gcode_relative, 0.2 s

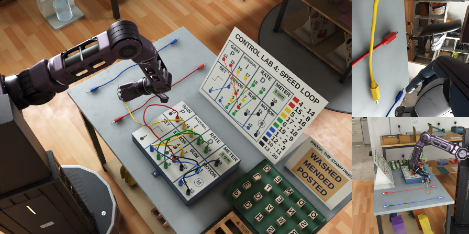R 125 -434 68, 74 14 -66, -22 97 -4, 13, tips 13 21 105, 13 57 106, 6 36 62, -8 34 55, -18 33 50. Base. Camera -690 -292 1170, 49 -21 -85, -39 -92 1

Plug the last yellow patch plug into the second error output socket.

G91 G1 X1.1 Y0.1 Z-2.5 A-1.3 B0.5 C-0.5 S11.8
M100 (index) 0.5 -2.7 0.2
